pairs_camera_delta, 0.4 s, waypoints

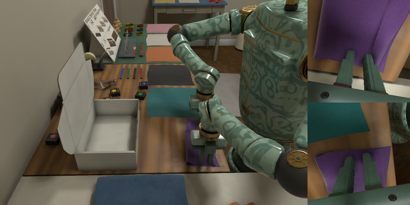R 200 79 1000, 1 82 57, 100 -1 0, 15. L 180 200 825, 2 82 57, 100 -2 -1, 16. Base. Camera 648, 0 -82 -57

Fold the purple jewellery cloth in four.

R: position x=+1 y=+1 z=+2 rotation rx=+0.0 ry=+0.5 rz=-0.8 grip=+1 | L: position x=+1 y=+1 z=+1 rotation rx=+0.0 ry=+0.1 rz=-0.2 | base forward=+0 left=+0 turn_left=+0.0
